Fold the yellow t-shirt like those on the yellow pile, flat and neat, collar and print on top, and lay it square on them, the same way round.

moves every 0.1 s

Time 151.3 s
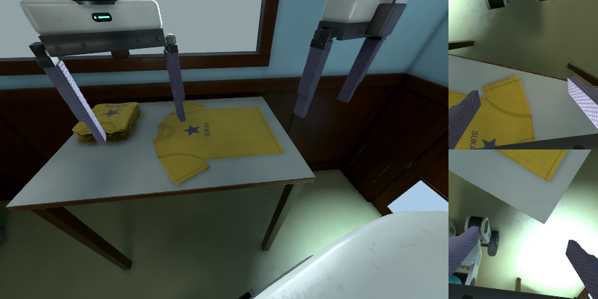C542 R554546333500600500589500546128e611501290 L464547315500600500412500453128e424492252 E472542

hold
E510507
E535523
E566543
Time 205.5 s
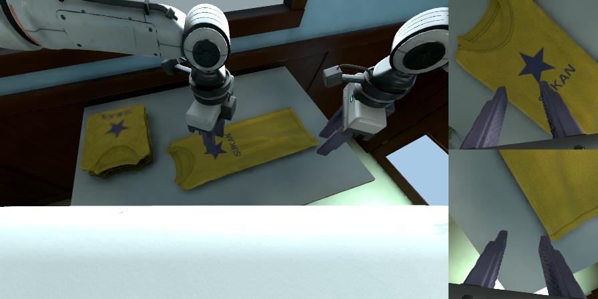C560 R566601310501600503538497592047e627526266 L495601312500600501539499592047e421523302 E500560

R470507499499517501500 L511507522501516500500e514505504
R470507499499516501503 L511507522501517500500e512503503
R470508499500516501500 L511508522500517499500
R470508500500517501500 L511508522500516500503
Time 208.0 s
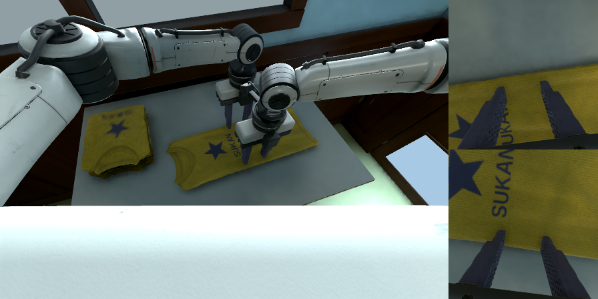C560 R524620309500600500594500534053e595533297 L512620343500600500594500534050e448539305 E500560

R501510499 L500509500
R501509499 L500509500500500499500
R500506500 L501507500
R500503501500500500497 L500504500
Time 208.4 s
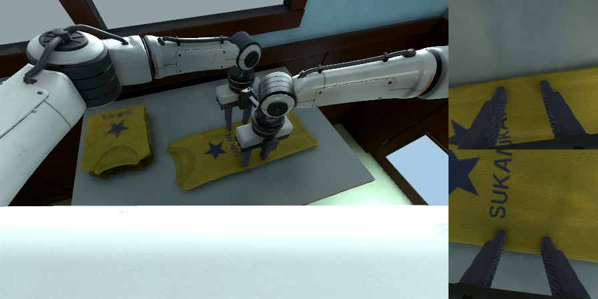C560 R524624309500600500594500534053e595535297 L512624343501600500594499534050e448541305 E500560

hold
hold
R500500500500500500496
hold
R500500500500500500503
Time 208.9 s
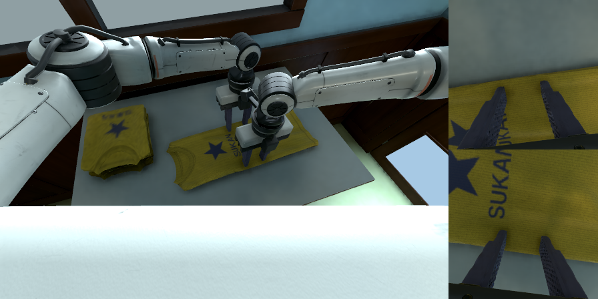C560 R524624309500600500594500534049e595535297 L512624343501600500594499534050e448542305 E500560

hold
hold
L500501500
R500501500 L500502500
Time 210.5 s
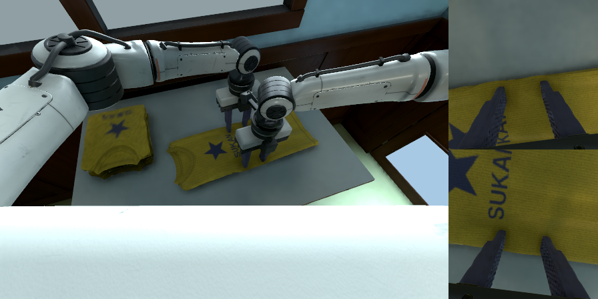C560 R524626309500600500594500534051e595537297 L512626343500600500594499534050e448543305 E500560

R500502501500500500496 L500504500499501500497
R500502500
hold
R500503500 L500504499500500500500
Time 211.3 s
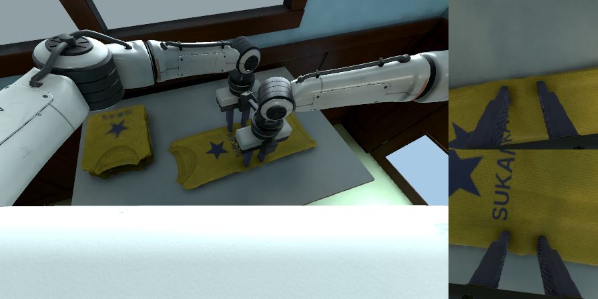C560 R524626309500600501594500534040e595537297 L512626343500600500594500533041e449543305 E500560

R501503500499500499497 L500504500499500500497
hold
L500503500500500500500
R501503501500500500500
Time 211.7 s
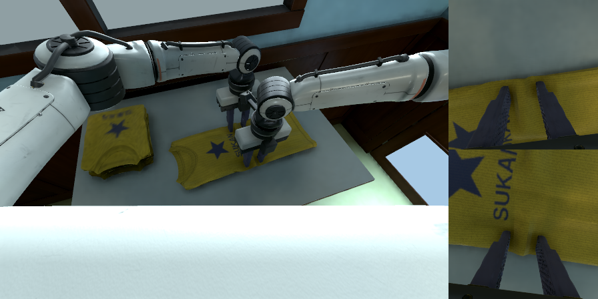C560 R524626309500600500594500534038e595537298 L512626343500600500594500533038e449543305 E500560

R501503500500500500495 L500504500500500500495
R501502500
R501503500
hold
R501503500500500500495 L500503500500500500495
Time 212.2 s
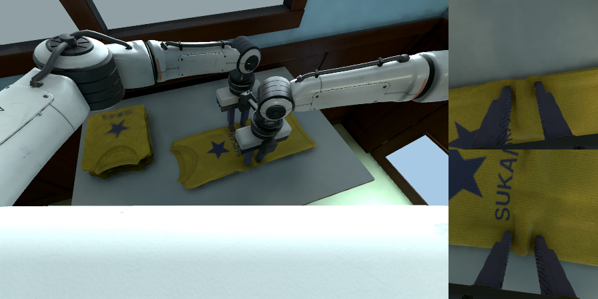C560 R524626309500600501594500534033e595537297 L512626343500600500594500533034e449543305 E500560

hold
L499504500
hold
R501502500500500499495 L500504500499500500495
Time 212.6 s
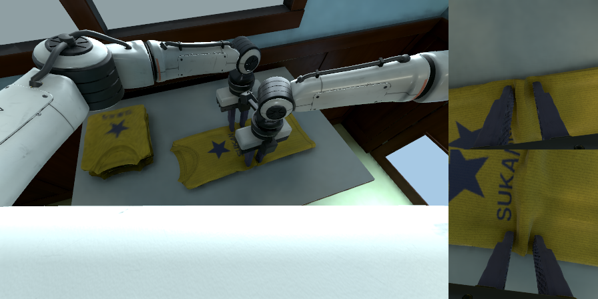C560 R524626309500600501594500534024e595537297 L512626343501600500594499533025e449543305 E500560

R501503500
L499504500500500500497
hold
R501503500499500500495 L499504500500500500497
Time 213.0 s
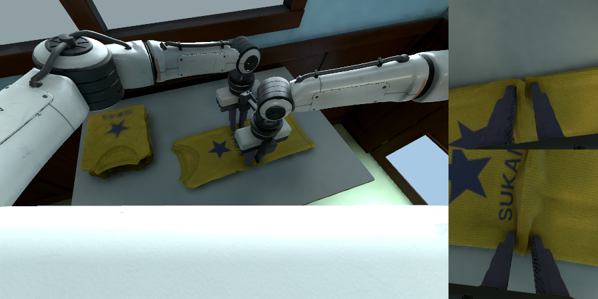C560 R524626309500600501594499534020e595537298 L512626343501600500594499533020e449543305 E500560

hold
hold
hold
R501503500500500500494 L500504500500500501494
hold
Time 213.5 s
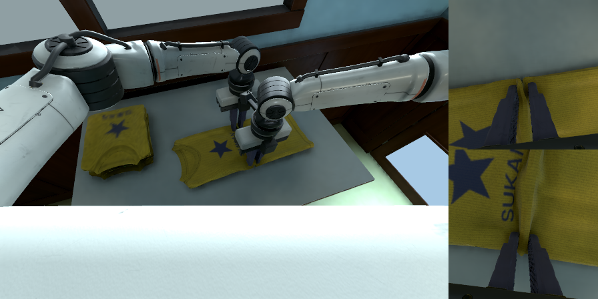C560 R524626309500600501594500534015e595537297 L512626343500600500594499533015e449543305 E500560

hold
L499504500499500500500
R501503500500500500494 L499504500499500500495
hold
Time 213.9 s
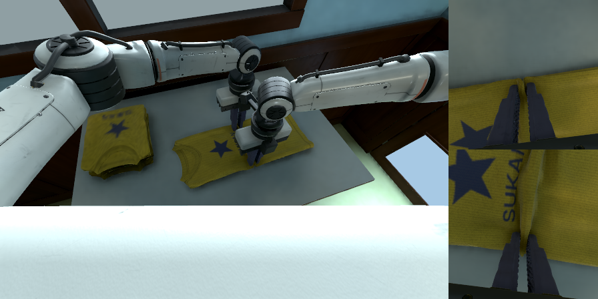C560 R524626309500600501594500534011e595537297 L512626343500600500594500533012e449543305 E500560

hold
hold
R501503500499501499497 L499504499500500500496
R501503500499501499497
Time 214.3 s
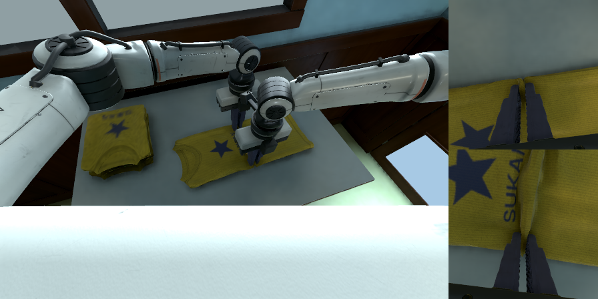C560 R524626309500600500594500533008e595537297 L512626343501600500594499533008e449543305 E500560

R501504500500500500500 L499505500
hold
R501503500
hold
hold
hold
L499506500
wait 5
R501504500
hold
hold
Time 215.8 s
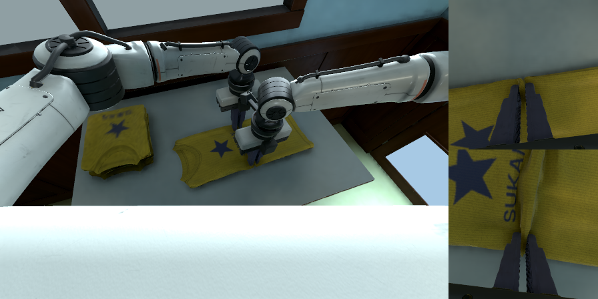C560 R524626309500600501594500534008e595537297 L512626343501600500594499533008e449543305 E500560

R501503500
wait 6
R501504500
hold
hold
R501503500
hold
hold
hold
hold
hold
R501504500
hold
hold
R501503500
hold
hold
hold
hold
R501504501
hold
R501503500
hold
hold
hold
hold
hold
R501504500
hold
hold
hold
R501503500
hold
hold
hold
R501504500
hold
hold
R501503500 L499504500
R501501500 L499503500
R501498500 L499500500
R501495500 L499496500
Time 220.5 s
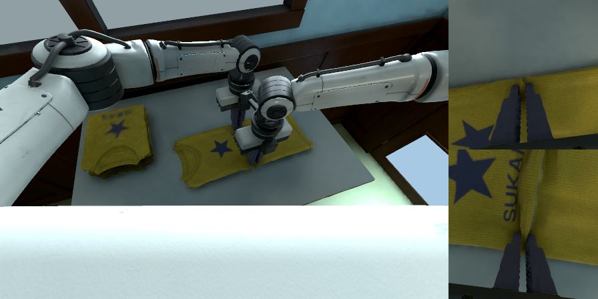C560 R524625308500600501594500533008e595537297 L512625343501600500594499533008e448543305 E500560

R500491501 L499492500
R500488500 L500488500
R500486500 L500486500
R500485500 L500485500
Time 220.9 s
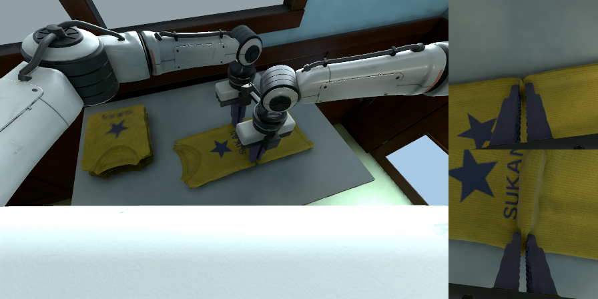C560 R524619309500600501594500533008e596534297 L512620343501600500594499533008e447540305 E500560

R499483500 L499483500
R500483499499500499500 L499482499
R500482499 L500481500
R499481500 L500481500
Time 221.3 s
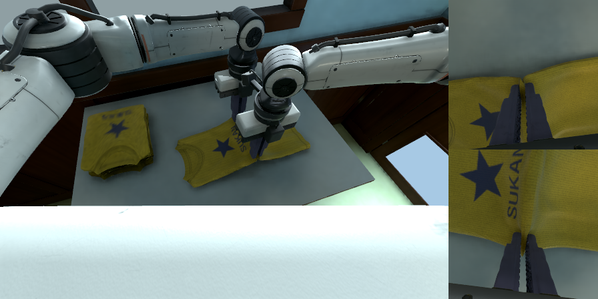C560 R524611308501600500594499533008e596530296 L511612343501600500594499533008e446536305 E500560

R500480500 L499481500
R500480500 L499480500
R500480500 L499480500499500501500e502485499
R500480500e501487498 L499480500e501486498
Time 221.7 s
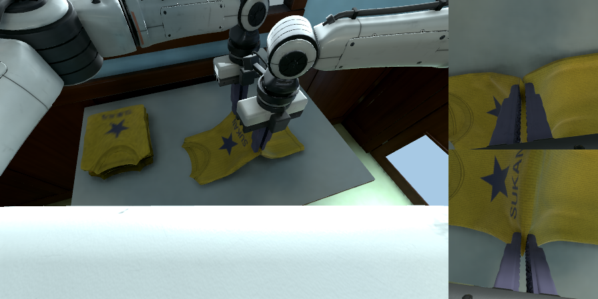C560 R524602308501600500594500533008e597526296 L511602343500600499594500533008e446531305 E500560

R500481499e500487498 L500480500
R499481500 L500481500
R499481500 L499482500
R500483500499500500500 L499482500
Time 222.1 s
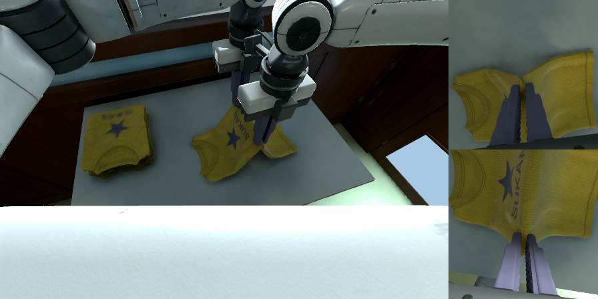C560 R523593308500600500594500533008e597521295 L511594343500600499594501533008e446527305 E500560

R500484500 L499484500
R500485500 L500486501
R500487499 L500487500
R500489500 L500489500
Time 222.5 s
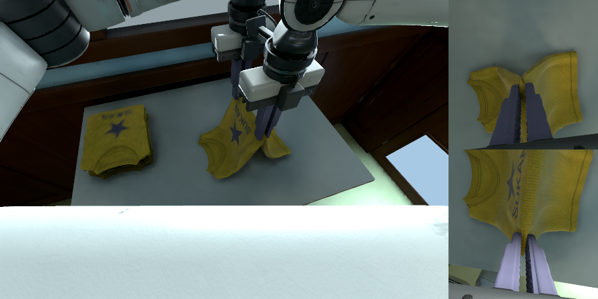C560 R523587308500600499594500533008e597518294 L511588343500600499594500533008e446524305 E500560

R500494500 L500494500
hold
L500500500
hold
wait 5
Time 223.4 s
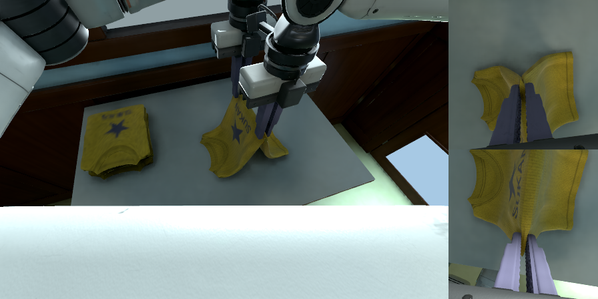C560 R523586308501600499594500533008e597518294 L510587343500600499594501533008e447523304 E500560

R499497500 L500495500501500500500
R498493499501500501500 L500491500
R499490499 L499489500
R500490500 L500490500
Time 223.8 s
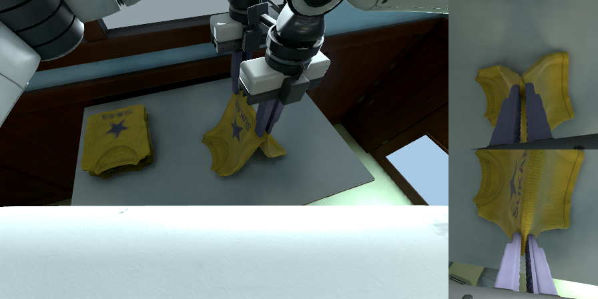C560 R523583308500600500594500533008e597517294 L510583343500600500594500533008e446522304 E500560

R500489500 L500489500
R500489500 L500489500
R500488500 L500488500
R500487500 L500488500e501489497
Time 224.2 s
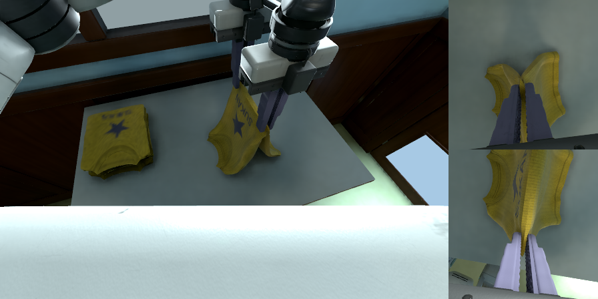C560 R523578308500600500594500533008e597514293 L510578343500600500594500533008e447519304 E500560

R500487500 L500487500e501490497
R499487500e498490498 L500486500
R499487500 L500487500
R500486500 L499486500
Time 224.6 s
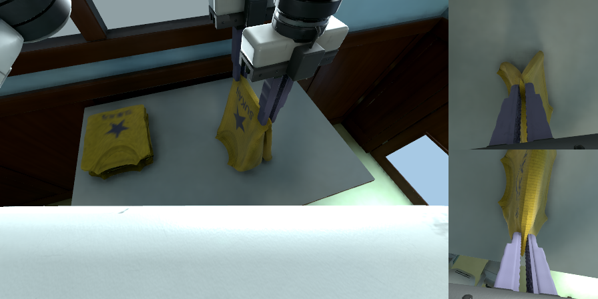C560 R523572308500600500594500533008e596511292 L510572343500600500594500533008e448516303 E500560

R500486500 L500486500
R499486500 L500486500
R499486499 L499486500
R499486500 L498485499
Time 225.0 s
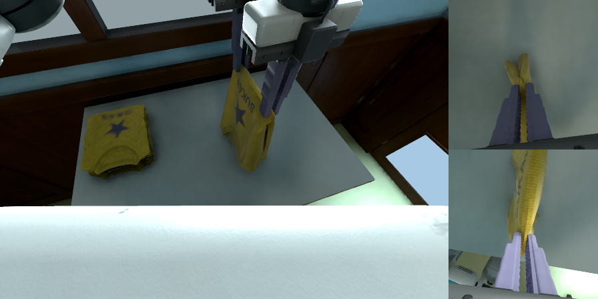C560 R522566308500600500594500533008e596508292 L510566343500600500594500533008e449513302 E500560

R498485500500499500500 L496485499500498500500
R497484500500497500500 L494485499500497500500
R497484501500495499500 L491484499500496500500
R496484501500494499500 L489484498500494500500
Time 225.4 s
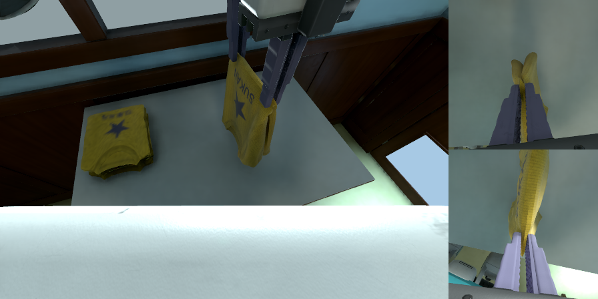C560 R521559308500600500592500539008e593506292 L507559342500600500592500538008e447510301 E500560

R495485501500494500500 L487485497500493500500
R494486501500493500500 L486486497500493500500
R494488502500492500500 L485487497500493500500
R493490502500492500500 L485490497500492500500e487492497
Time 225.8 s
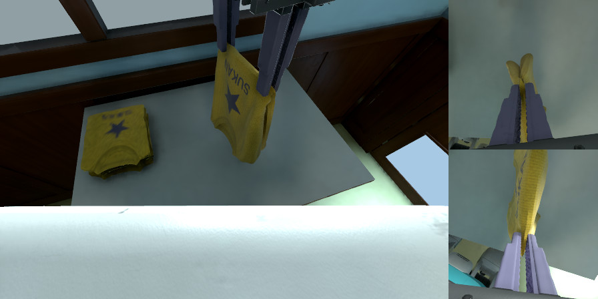C560 R519553309500600500587500549008e590503292 L501553341500600501587500548008e442507300 E500560

R494493502500492500500 L485492498500492500500e486493497
R494494503500492500500 L485494498499492500500e487496498
R493495504501492500500 L483495498499491500500
R492496505501491500500e491495501 L482496498500491500500
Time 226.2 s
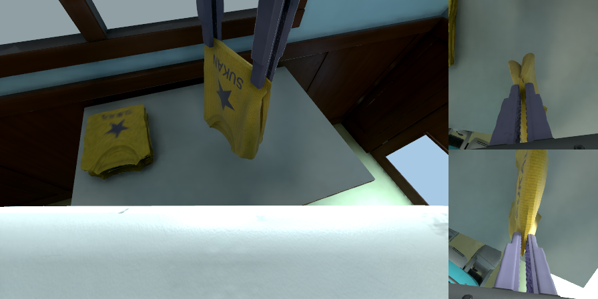C560 R516550310500600501580500559008e587502293 L493550340500600500580500560008e435504299 E500560

R492496506500490499500e490491499 L482495498501490500500
R492496507501490499500e490489498 L482496497501490500500
R492496507501489500500e490492499 L482497497500490499500
R491497507501489500500 L482497498500489499500
